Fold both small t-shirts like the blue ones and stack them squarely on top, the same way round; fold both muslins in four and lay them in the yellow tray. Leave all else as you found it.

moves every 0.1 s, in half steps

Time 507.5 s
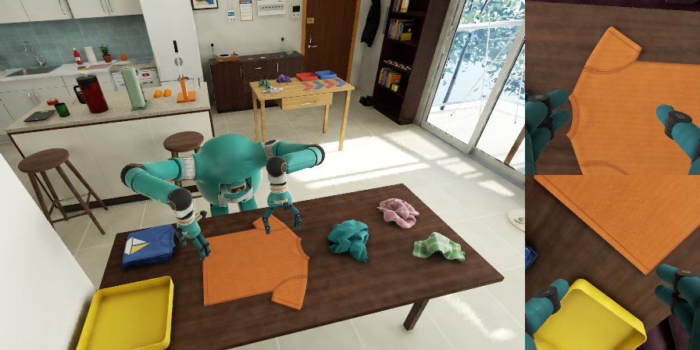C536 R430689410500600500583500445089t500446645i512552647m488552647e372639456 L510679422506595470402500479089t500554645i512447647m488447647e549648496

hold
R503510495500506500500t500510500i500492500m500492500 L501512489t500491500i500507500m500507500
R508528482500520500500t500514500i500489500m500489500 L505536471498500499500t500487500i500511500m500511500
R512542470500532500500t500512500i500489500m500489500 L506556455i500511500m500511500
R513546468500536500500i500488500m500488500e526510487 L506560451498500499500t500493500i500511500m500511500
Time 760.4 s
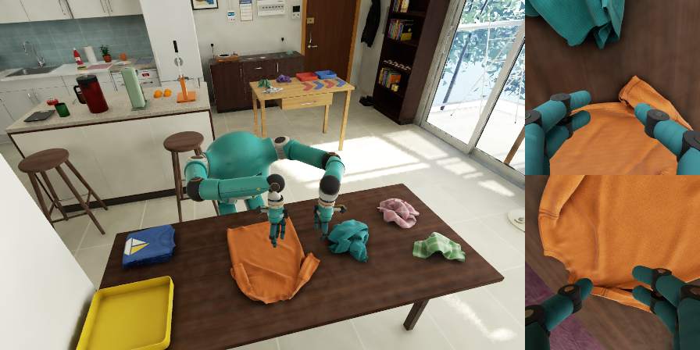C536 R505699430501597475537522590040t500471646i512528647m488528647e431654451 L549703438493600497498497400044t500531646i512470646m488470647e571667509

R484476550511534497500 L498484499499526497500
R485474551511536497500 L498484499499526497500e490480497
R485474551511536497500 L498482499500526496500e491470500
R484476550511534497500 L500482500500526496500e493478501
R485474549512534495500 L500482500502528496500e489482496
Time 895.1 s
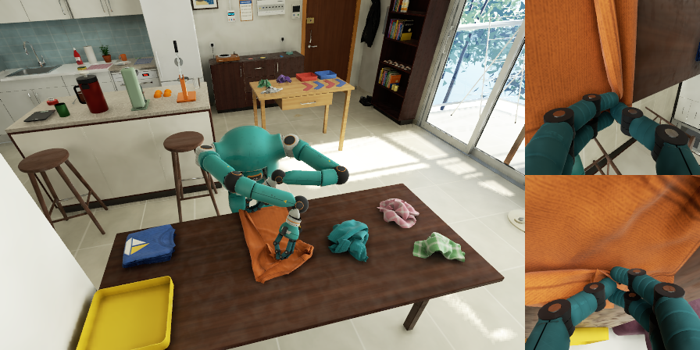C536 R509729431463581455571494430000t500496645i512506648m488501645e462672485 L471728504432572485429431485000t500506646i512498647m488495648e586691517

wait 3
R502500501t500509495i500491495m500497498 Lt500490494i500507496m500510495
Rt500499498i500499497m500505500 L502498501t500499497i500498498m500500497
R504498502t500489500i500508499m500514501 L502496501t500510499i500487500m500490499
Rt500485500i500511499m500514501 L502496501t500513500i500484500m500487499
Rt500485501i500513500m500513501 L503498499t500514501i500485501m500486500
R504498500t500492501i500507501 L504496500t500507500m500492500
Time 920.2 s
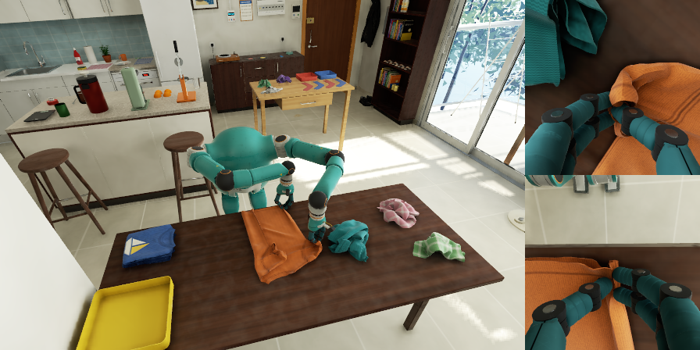C536 R516732512492600498597509523000t500492646i512508646m488508647e453669484 L548729449504600501428503431000t500507647i512496647m488496648e577668517

Rt500505499i500496500m500495500
Rt500504499i500495500m500495500
Rt500501499i500495500m500494500
Ri500495500m500499499
Rt500502499i500496500m500498499
Rt500508497i500497498m500496498
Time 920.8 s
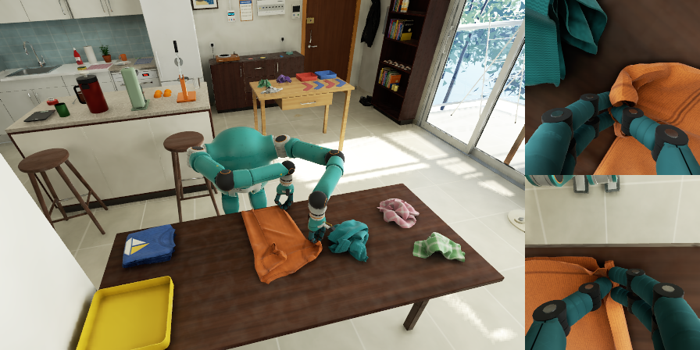C536 R516731512492600498597509523000t500491646i512504647m488505647e453668484 L548729449504600501428503431000t500507647i512496647m488496648e578668517

Rt500512495i500494497m500492497
Rt500514494i500492496m500490496
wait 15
R498502499501500494500e486492492 L492488498497504501500
R498496499502500488500e478494486 L486476497497510501500
R498492499503500486500 L482470495498512499500
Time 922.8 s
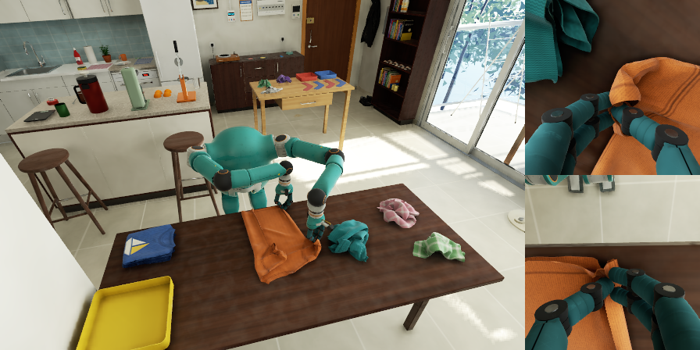C536 R516731512497600499597503524000t500493646i512504647m488504647e451667483 L546726449504600499425502434000t500507647i512496647m488496648e577666517

R499488502503500486500 L483474498498512499500
R500486500503500486500 L484466496497512501500
R498488499503500486500 L483472498498514499500
R496486500504500484500 L469472494497518496500e483482489
R489486499505500482500 L456470492498522495500e474478481
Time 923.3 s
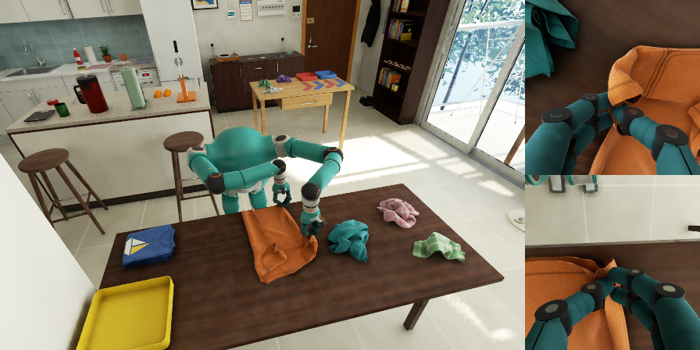C536 R516727512511599502597489523000t500493646i512504647m488504647e443668478 L540718448505600496416502446000t500507647i512496647m488496648e575663515

R486486497504500480500 L452470492498524495500
R486488497504498480500 L452472492499526493500
R484492496504498480500 L446480491498528492500
R481492497505500478500 L442488489499528490500
R480494496505500478500 L441492488499528490500
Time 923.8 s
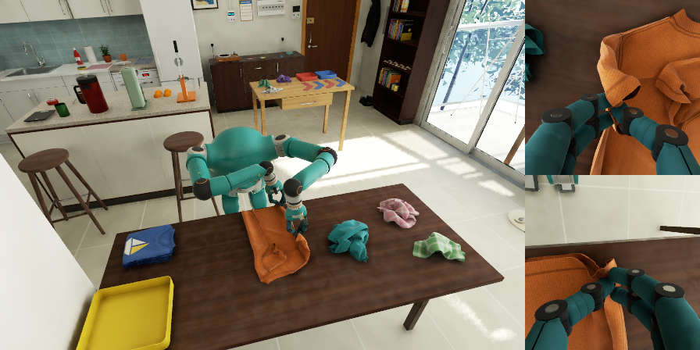C536 R512724511531595506592469523000t500493646i512504647m488504647e430671472 L526712445512599493406509468000t500507647i512496647m488496648e566659509

R480496496505500478500 L440496490499530490500
R478498495505500478500 L444506490499530490500
R475502495505500478500 L447514489500530488500
R475504495505500478500 L447518489500530488500
R475504495504500477500e430526494 L448520490500530488500
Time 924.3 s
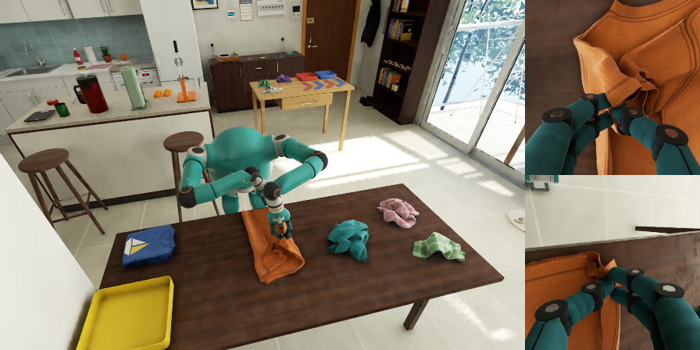C536 R506724510550586510584449521000t500493646i512504647m488504647e413678469 L511714442519597488402519496000t500507647i512496647m488496648e554660502

R477508496504500477500e433528497 L456522492501528489500
R477512496504500480500 L463524493501524489500
R480512496506500481500 L467526493501520489500
R481512494504500480500 L469524494501520489500
R482514495504500480500 L475522495502518492500
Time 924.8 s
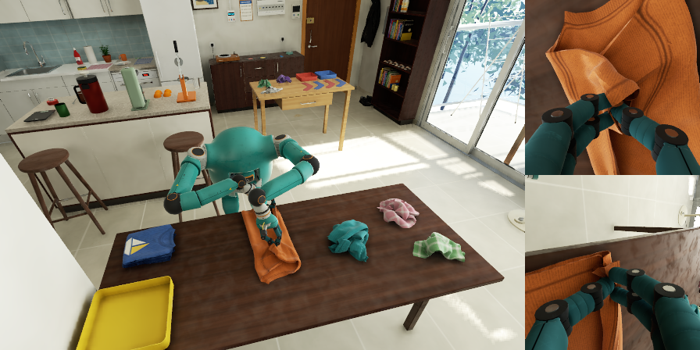C536 R501727508566574513572433518000t500493646i512504647m488504647e396686469 L501721440526595485406529517000t500507647i512496647m488496648e544662498

R485516499503500481500 L481522497502514492500
R488516498503500481500 L484522496502512492500
R488516498502500483500 L484520496503512495500
R489510499501500489500 L489512499
hold
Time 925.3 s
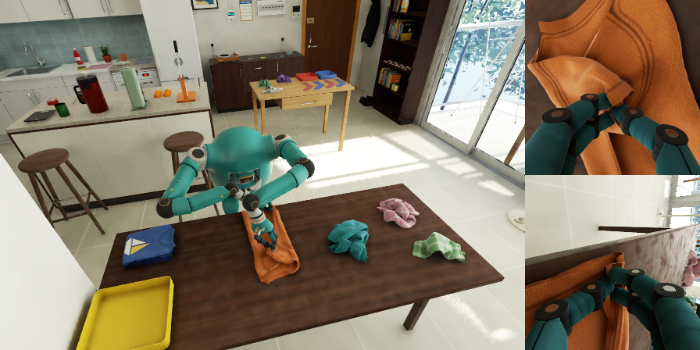C536 R498730508575564515562423517000t500493646i512504647m488504647e384695473 L498725439529594484409533526000t500507647i512496647m488497648e539664496

hold
hold
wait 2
L497506496
L492512493500502504500
L490514492501502507500
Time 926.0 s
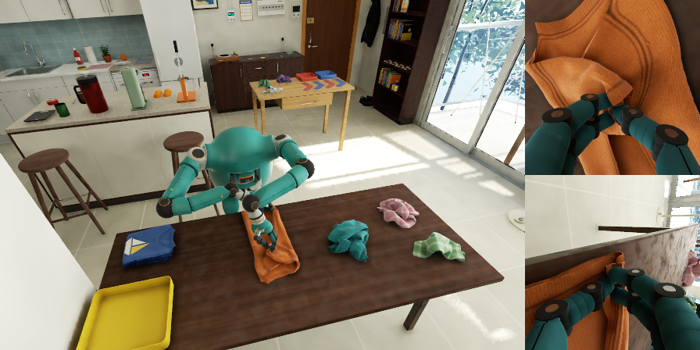C536 R498730508575564515562424517000t500493646i512504647m488504647e384695473 L497727439528595484409531526000t500507647i512496647m488497648e539665495

L492510493501502507500
L495508497
hold
hold
hold
R500498500t500510495i500494497m500493496 L498498499t500489494i500507496m500509495
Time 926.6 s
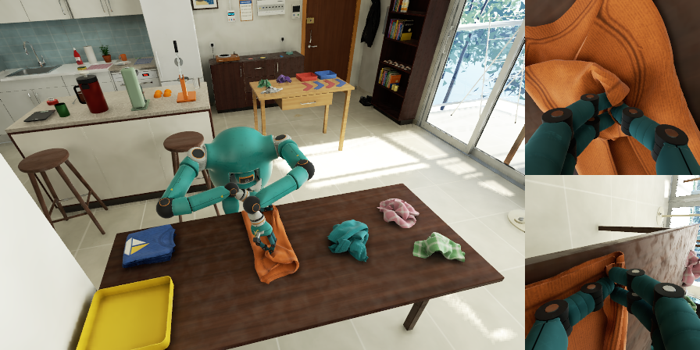C536 R498730508575564515562424517000t500493646i512504647m488504647e384695473 L496728438525596484408528527000t500507647i512496647m488496648e539666495

R498496499t500501498i500502499m500502499 Lt500499497i500498498m500499498
R496496498t500491500i500511500m500511500 L497498501t500511499i500487500m500487499
R496496498t500487500i500514500m500514500 L499498502t500515499i500484500m500483499
R497494501t500487500i500513500m500514500 L497496501t500515501i500484501m500482500
R496494500501500503500t500493500i500507500m500508500 L498494499t500508500i500491500m500490500
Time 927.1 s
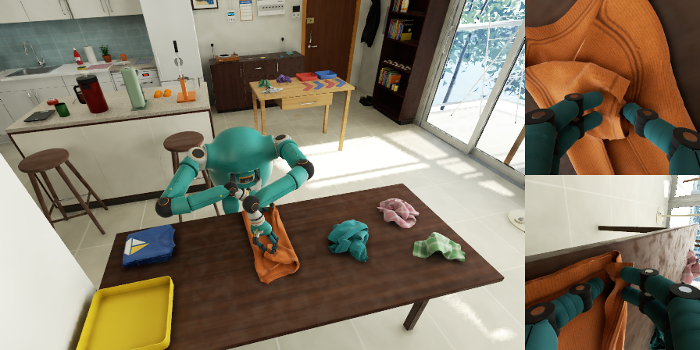C536 R497728508575565515562424517019t500482645i512517646m488518646e383694473 L495727438525596484408528527024t500521646i512480647m488480646e539666495

R488488498499500511500t500496500m500503500 L497482501i500497500m500496500
R482480495496500520500 L495468504
R480476496494500527500 L494460506
R481478497495500529500t500501500 L495462504
R492482498494500531500t500501500 L498470504500496504500
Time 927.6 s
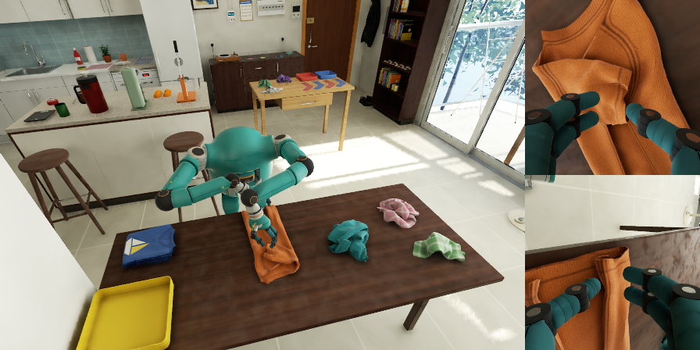C536 R492724507560579512577439519023t500479645i512519646m488519646e387682470 L494719439524596484408528527027t500523645i512479647m488479646e538662496

R504484500494500531500 L501476503499490506500
R512486502493500533500 L503480504499488506500
R512486502493500533500e577446497 L503482504499490506500
R512486502493500533500e579448502 L503482504498490508500
R512486502493500533500e576452507 L503480504498490508500e511486506
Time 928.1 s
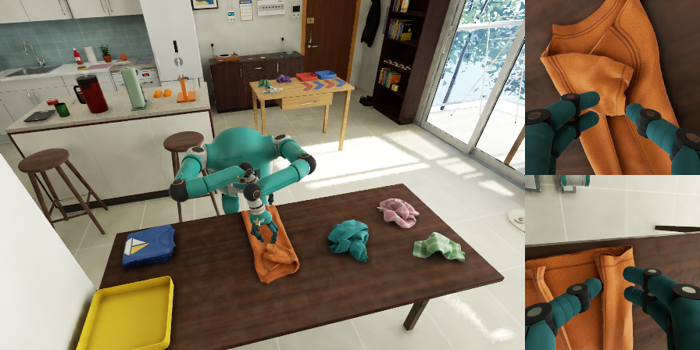C536 R494721507533594507591466522022t500480645i512519646m488519646e406669469 L494714440519597485404522517027t500523645i512479647m488479646e540660497

R512486502493500533500 L503482504498490508500
R512486502493500533500 L501480503498490508500
R512488502493500533500 L503482504499490506500
R512486502493500533500 L503480504499490506500
R512488502493500533500 L503480504498490508500
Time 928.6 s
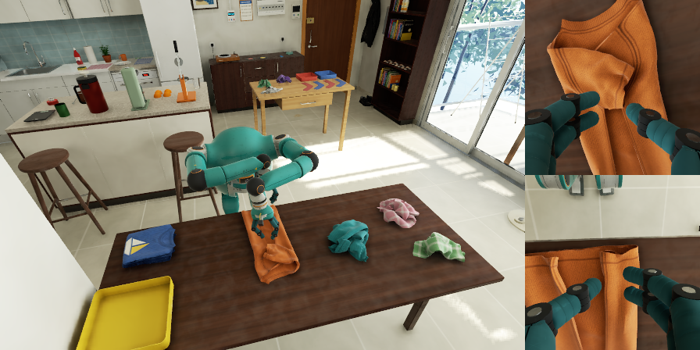C536 R497717508503600501597497524022t500480645i512519646m488519646e426659473 L495708441514598485401516507027t500523645i512479647m488479646e543657498

R512488502493500530500 L503482504498490508500
R506492501495500518500
R502498501499500506500
L498500499
R500500500500500500500
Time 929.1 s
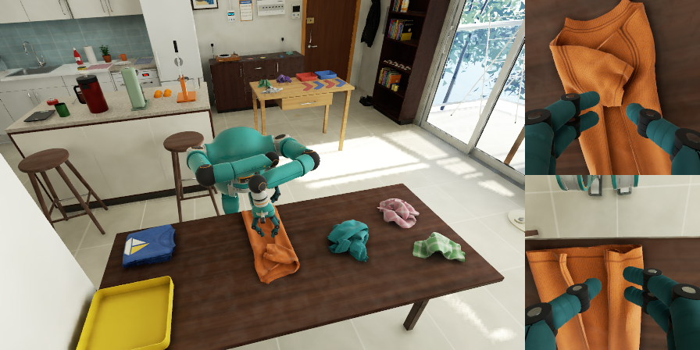C536 R497716508491600498597509524022t500480645i512519646m488519646e435656477 L495706441512598485401513504027t500523645i512479647m488479646e545656499

hold
hold
R476492482501486498500t500496500i500504500m500504500 L510500503502486505500t500502500i500498500m500499500
R451482461502472496500e432494479 L520500504502472508500
R440478451503468495500 L526502503501466510500t500501500
R439478453503468495500 L528500504501466510500m500499500
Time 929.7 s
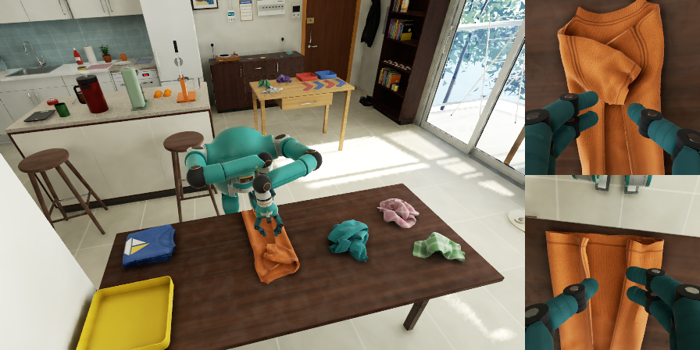C536 R489713501494600498592506539029t500476645i512522646m488523646e424655474 L499706442509599487401508488029t500524645i512477647m488478647e548657500

R441478454503468495500 L527500506503466511500
R441478454503468495500 L527500506503466511500
R441478454504468497500 L525500505501466510500
R444480456502470496500 L525500505501468510500
R465488472501480498500 L516500504501480507500
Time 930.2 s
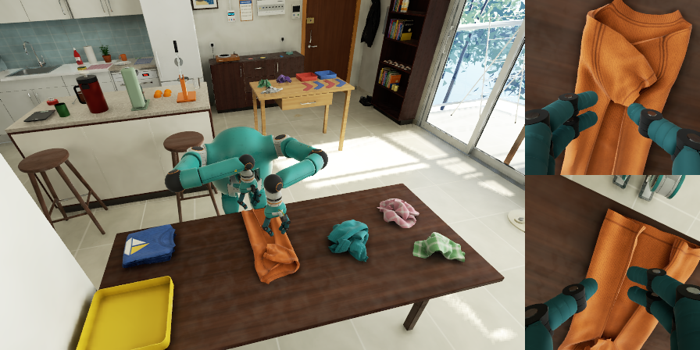C536 R474707489500600500577500564030t500476645i512523646m488523646e402658471 L505706443503600491409499458030t500524645i512477647m488477647e555658503

L506500501
R500500500
hold
B501501500
B509504500
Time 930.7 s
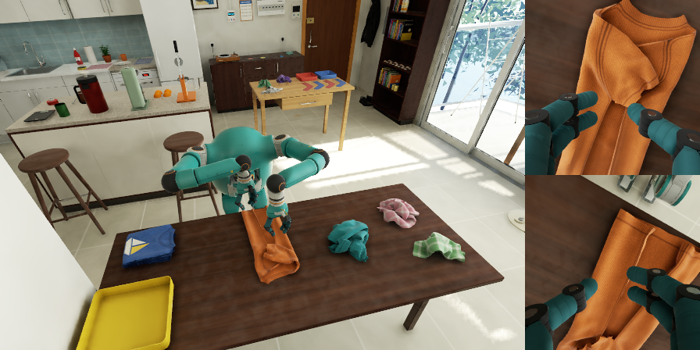C536 R472706488500600500574500567030t500476645i512523646m488523646e401658471 L506706444502600491411498455030t500524645i512477647m488477647e556658503

B522511500
B536517500
B542520501
B539518501
B528513500
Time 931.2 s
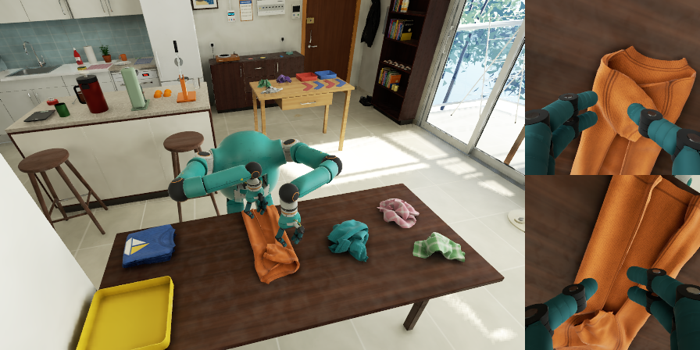C536 R485707472500600500574500567030t500476645i512523646m488523646e412658456 L519707428502600491411498455030t500524645i512477647m488477647e568658488

L495494504500500500500
hold
hold
R499498502
hold
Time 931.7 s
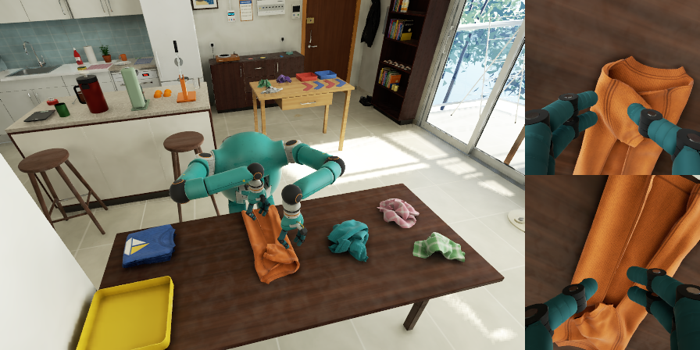C536 R486706470500600500574500567030t500476645i512523646m488523646e414658453 L519706426502600491411498455030t500524645i512477647m488477647e569658486

hold
L499500502
hold
hold
hold
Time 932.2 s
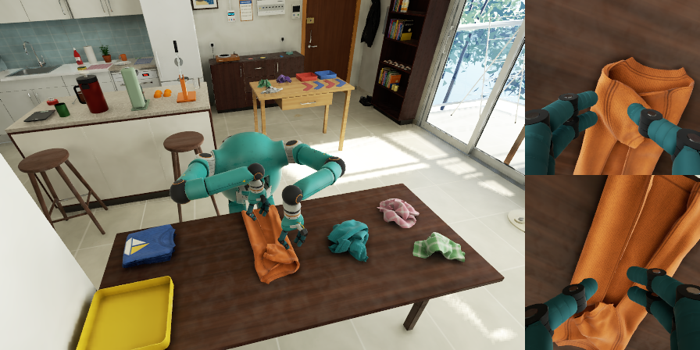C536 R486706470500600500574500567030t500476645i512523646m488523646e414658453 L520706426502600491411498455030t500524645i512477647m488477647e569658486

R500504479500492500500 L501504498502486501500
R501508462500482500500 L500506496501470503500
R501510453500478500500 L501510494501464503500
R501508453499478497500 L501510494501464503500
R501508453499480497500 L501510494504464502500
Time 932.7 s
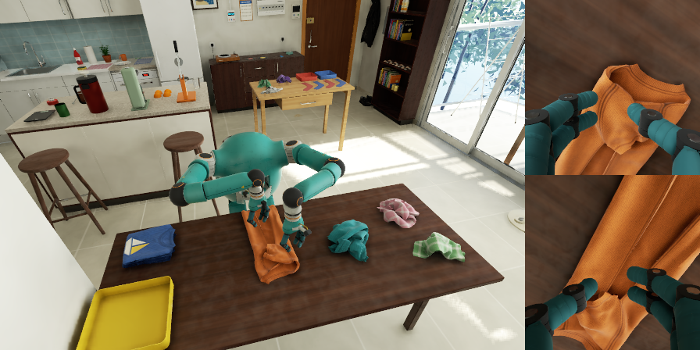C536 R486708461501600500564500577030t500476645i512523646m488523646e413661452 L520708425501600493424496435030t500524645i512477647m488477647e569659485

R501508453498480499500 L501508494504464502500
R501510453500478500500 L501508494501464503500
R501510453500478500500 L501508494501464503500
R501508453498478499500 L501508494503464504500
R500508454498478499500 L500508496503464504500
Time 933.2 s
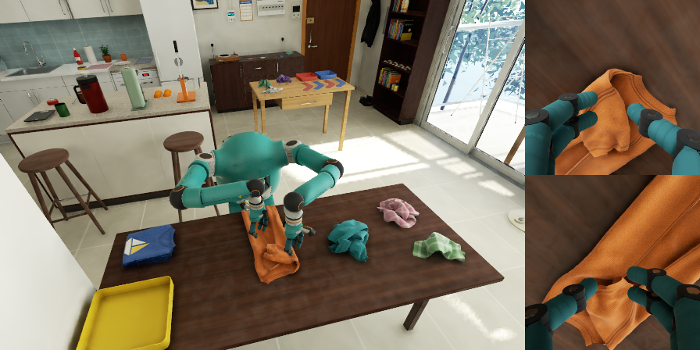C536 R487710448502600500547499588030t500476645i512523646m488523646e413665452 L520710423501600496450496413030t500524645i512477647m488477647e567660484

R500510454499480497500 L500510496501464503500
R501510453499480497500e505504498 L503508495502464501500
R501508453498478499500e510502499 L504508493502464501500
R503508454498478499500e510502499 L501508494501464503500
R503510454500480500500 L501510494501464503500
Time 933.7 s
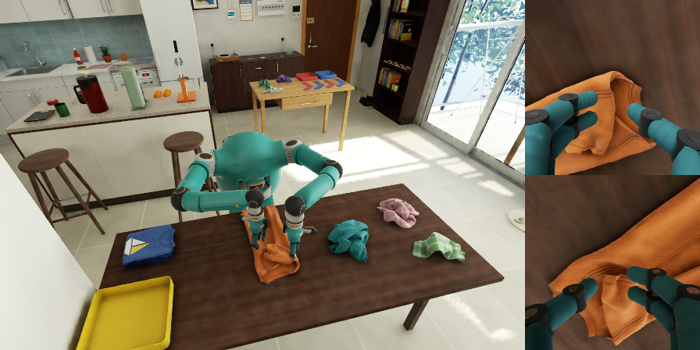C536 R487713435503600500529499596030t500476645i512523646m488523646e414667451 L521713422500600497482497402030t500524645i512477647m488477647e566661483

R501508453500480500500 L503510495503466504500
R500506454498478499500 L501508494503466504500
R500510454499478497500 L501508494501464503500
R501510453499480497500 L501508494501464503500
R501510453498480499500 L503510495503464504500
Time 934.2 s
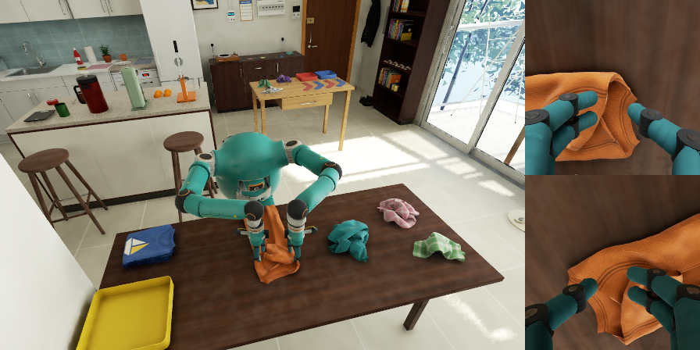C536 R488715422504600501510499600030t500476645i512523646m488523646e418669451 L521715420497600498516499401030t500524645i512477647m488477647e565662483

R501508453498478499500 L500510496504464502500
R500508454500478500500 L500508496502464501500
R500508454500480500500 L501508494501464503500
R501508457498480499500 L503508495501468503500
R501506473 L502506496501480503500
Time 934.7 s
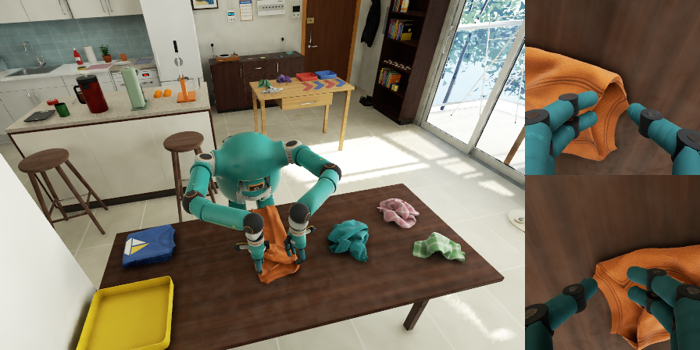C536 R488717410505600502490499599030t500476645i512523646m488523646e425670451 L521718419495600499547501412030t500524645i512477647m488477647e565664482

R500502491
hold
hold
hold
hold
L500498500
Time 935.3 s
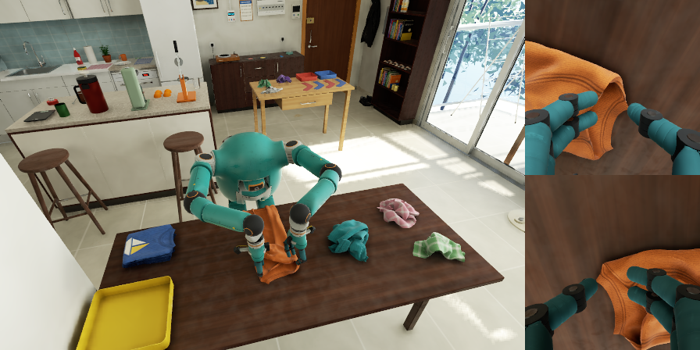C536 R488718409505600501489500599030t500476645i512523646m488523646e425671451 L521718419494600499549502413030t500524645i512477647m488477647e565664482

L499498502
hold
hold
hold
R504508497504502500500 L499508497500492500500t500499500i500501500m500501500
R507516495509504500500 L498516495502484501500t500495499i500504499m500504499
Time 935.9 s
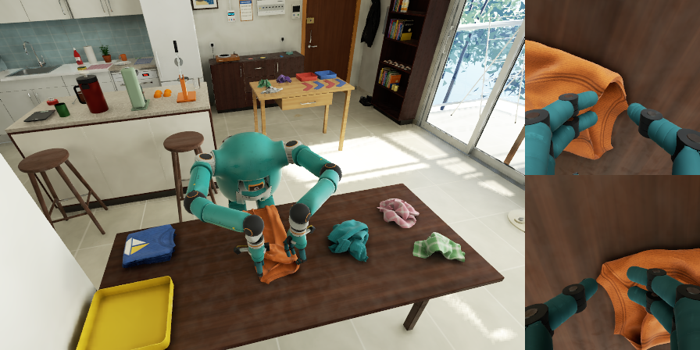C536 R489718409505600502489499599030t500476645i512523646m488523646e426671451 L521718419494600499551502414030t500524645i512477647m488477647e565664482

R510522494510506499500 L498520492502482501500t500499500i500501500m500501500
R510522494510508499500 L498520492502482501500t500496499i500504499m500504499
R509520496510508499500 L498520495499480502500t500499500i500502500m500502500
R510518499509506500500 L498518495499482502500t500498500e497502496
R505512498504504500500 L500512496500490500500t500500501
